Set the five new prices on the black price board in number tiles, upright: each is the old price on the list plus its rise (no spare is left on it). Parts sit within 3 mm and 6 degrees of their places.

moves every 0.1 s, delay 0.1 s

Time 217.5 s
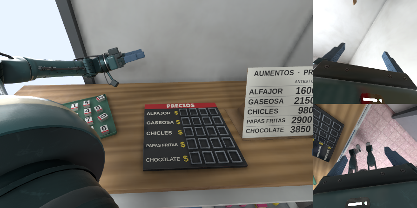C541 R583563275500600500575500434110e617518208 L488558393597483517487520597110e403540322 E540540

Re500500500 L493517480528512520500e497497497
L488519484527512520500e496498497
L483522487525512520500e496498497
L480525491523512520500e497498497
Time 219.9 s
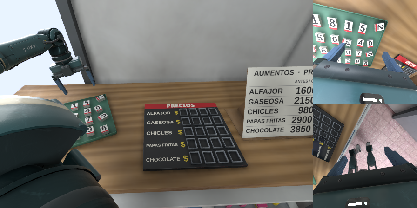C541 R583562275500600500575500434110e617518208 L415597387513599499593488534110e396541314 E540540

L484500500501501507500e498502499
L487500500500501506500e499502499
L490500500500501504500e500502500
L493500501500501503500
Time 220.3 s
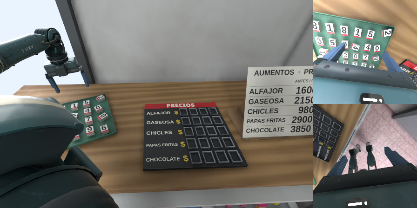C541 R583562275500600500575500434110e617517208 L408597387503600500595497532110e396541313 E540540

L495500500500500502500
L498500500
L499500500
hold
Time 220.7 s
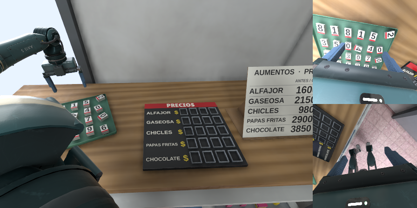C541 R583562275500600500575500434110e617517208 L405596387500600500595500531110e396541313 E540540

hold
L495517502500500500460
L489535504500500500460
L487544505500499500460
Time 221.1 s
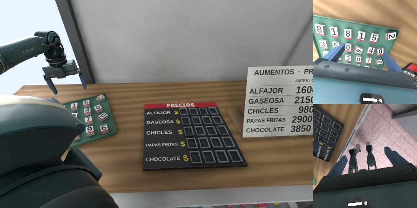C541 R583562275500600501575500434110e617517208 L404601388500600500595500531105e396541314 E540540

L489542504500499500460
L493526502501500501460
L497508501501500501460
hold
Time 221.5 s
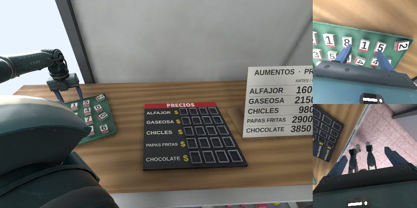C541 R583562275500600500575500434110e617517208 L400616389500600500595500532069e399542317 E540540

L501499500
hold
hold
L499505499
